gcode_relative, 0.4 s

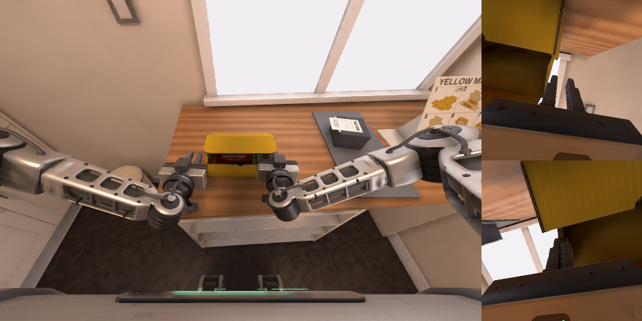R 465 -104 912, 97 -2 -24, 3 100 4, 2. L 434 140 927, 95 -4 -31, 5 100 2, 17. Base. Head 0 52. Camera 115 0 1310, 62 0 -79, 0 -100 0

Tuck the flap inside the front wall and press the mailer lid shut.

T1 G91 G1 X0.0 Y0.0 Z0.0 A0.0 B0.0 C0.0 S0.0
T2 G91 G1 X5.7 Y18.9 Z29.1 A7.6 B8.9 C-10.3 S24.7
